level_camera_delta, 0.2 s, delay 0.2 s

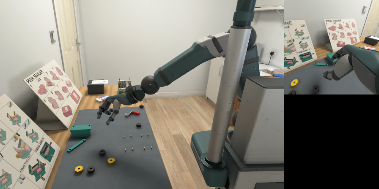R -153 392 657, -48 74 -47, -72 -3 69, 29, tips 15 17 124, 15 78 125, 7 44 74. Base. Camera 527, 0 39 92, 100 -1 0

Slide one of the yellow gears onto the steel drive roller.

R551553427495488503499t500500500i500500500m500500500 B500500500
